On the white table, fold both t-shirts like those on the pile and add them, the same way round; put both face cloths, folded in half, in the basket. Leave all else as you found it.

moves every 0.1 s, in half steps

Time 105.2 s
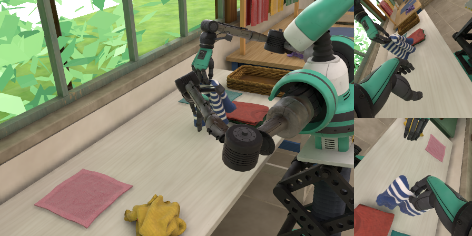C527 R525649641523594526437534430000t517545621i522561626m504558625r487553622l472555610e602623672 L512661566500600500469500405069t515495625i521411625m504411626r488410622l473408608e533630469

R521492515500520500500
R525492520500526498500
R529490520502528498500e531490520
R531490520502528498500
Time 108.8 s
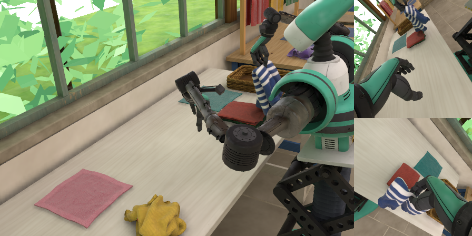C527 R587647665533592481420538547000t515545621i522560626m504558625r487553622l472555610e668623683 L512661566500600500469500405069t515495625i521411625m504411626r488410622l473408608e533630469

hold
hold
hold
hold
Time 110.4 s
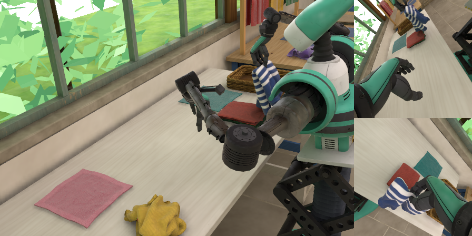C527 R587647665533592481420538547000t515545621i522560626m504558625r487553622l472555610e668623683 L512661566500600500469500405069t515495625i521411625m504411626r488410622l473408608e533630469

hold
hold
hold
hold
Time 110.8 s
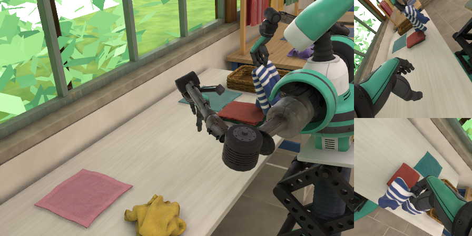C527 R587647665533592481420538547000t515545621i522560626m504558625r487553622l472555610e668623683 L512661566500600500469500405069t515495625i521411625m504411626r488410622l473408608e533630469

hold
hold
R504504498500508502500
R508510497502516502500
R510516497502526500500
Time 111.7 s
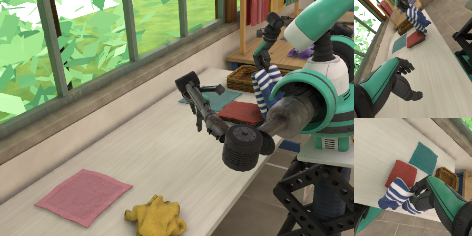C527 R589653664526593473436537567000t515545621i522560626m504558625r487553622l472555610e672624682 L512661566500600500469500405069t515495625i521411625m504411626r488410622l473408608e533630469

R485520509500514500500
R471520516500506500500
R458518523
R454518525500496500500
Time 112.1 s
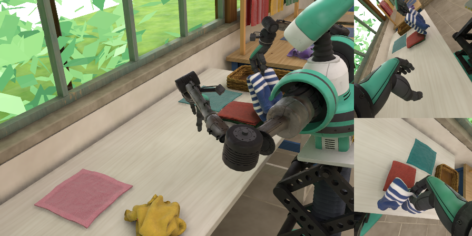C527 R584657667524593471441538571000t515545621i522560626m504558625r487553622l472555610e667625683 L512661566500600500469500405069t515495625i521411625m504411626r488410622l473408608e533630469

R456516525500494500500
R460516524500492500500
R460514524502490500500e468496506
R461514522502490500500e470498506
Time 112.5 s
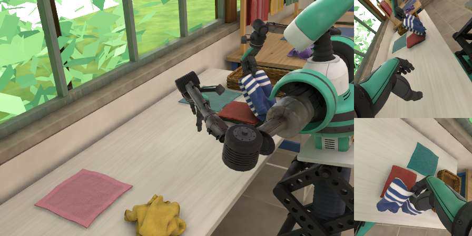C527 R575660672526592472437538568000t515545621i522560626m504558625r487553622l472555610e660626685 L512661566500600500469500405069t515495625i521411625m504411626r488410622l473408608e533630469

R461514522500490502500
R463520522500490502500
R463520522502490502500
R467524518502490502500
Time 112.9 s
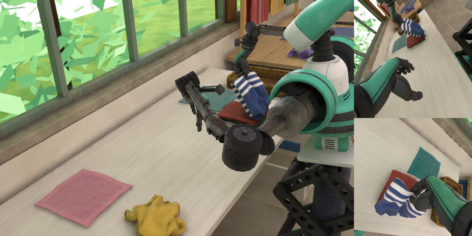C527 R568663677527593474433538564000t515545621i522560626m504558625r487553622l472555610e654627686 L512661566500600500469500405069t515495625i521411625m504411626r488410622l473408608e533630469

R469526518502490502500
R469528516502490502500
R469532516502490502500
R469534516502490502500
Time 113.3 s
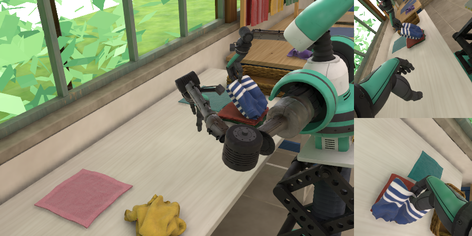C527 R561670681528593478427536558000t515545621i522560626m504558625r487553622l472555610e649629686 L512661566500600500469500405069t515495625i521411625m504411626r488410622l473408608e533630469

R473536516502492502500
R479530513502492504500
R488520507
R494510504
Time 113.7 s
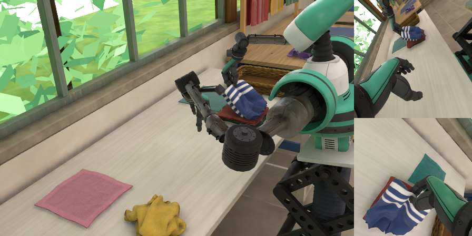C527 R556676684528594480424535555000t515545621i522560626m504558625r487553622l472555610e646631686 L512661566500600500469500405069t515495625i521411625m504411626r488410622l473408608e533630469

hold
hold
hold
hold
hold
hold
R500498500
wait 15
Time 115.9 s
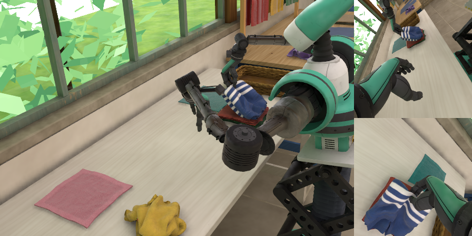C527 R556676684528594480424534555000t515545621i522560626m504558625r487553622l472555610e646631686 L512661566500600500469500405069t515495625i521411625m504411626r488410622l473408608e533630469

R496506502502498500500
R492516505502496502500
R486528507502496504500
R483534511504496506500
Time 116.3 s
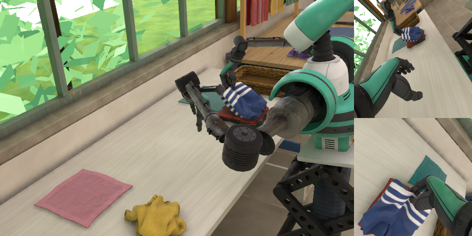C527 R554680685526595482422532553000t515545621i522560626m504558625r487553622l472555610e646632686 L512661566500600500469500405069t515495625i521411625m504411626r488410622l473408608e533630469

R483538511504496506500
R485538509504496506500
R490540505504496506500e500506500
R492540503505496508500
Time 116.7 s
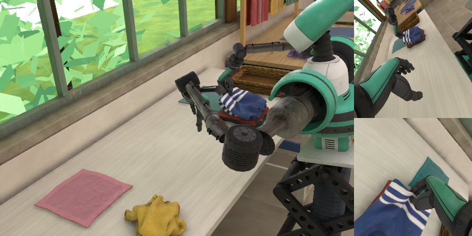C527 R551689687523596485419527552000t515545621i522560626m504558625r487553622l472555610e645634686 L512661566500600500469500405069t515495625i521411625m504411626r488410622l473408608e533630469

R494540504507496510500
R496542502507496510500
R498544500507498512500
R500542500505498512500
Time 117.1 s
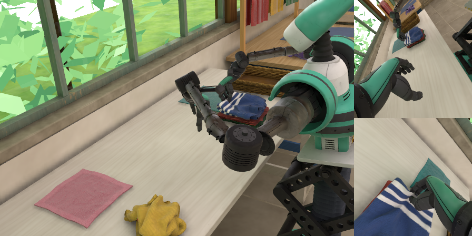C527 R549697687516598491416518551000t515545621i522560626m504558625r487553622l472555610e647637686 L512661566500600500469500405069t515495625i521411625m504411626r488410622l473408608e533630469

R500534500505498508500l500499500
R500524500504498506500t503519491
R498514500504500506500t502513494i498486495m500494497r500501500l500501500
R498504504t501499500i499495498m500499499r500505500l500506500
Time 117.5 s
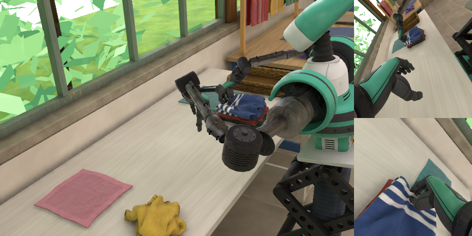C527 R549702688511599494415513551000t515545621i521560626m504558625r487554622l472555610e649638686 L512661566500600500469500405069t515495625i521411625m504411626r488410622l473408608e533630469

R496500504502500504500t500489503i499500500m500502500r500508500l501506499
R494500504502500504500t500488503l500506500
R494500504504500504500t500485503i500505500m500506501r500507500l500507500
R494500504504500504500i500502500m500503501r500502500l500504500
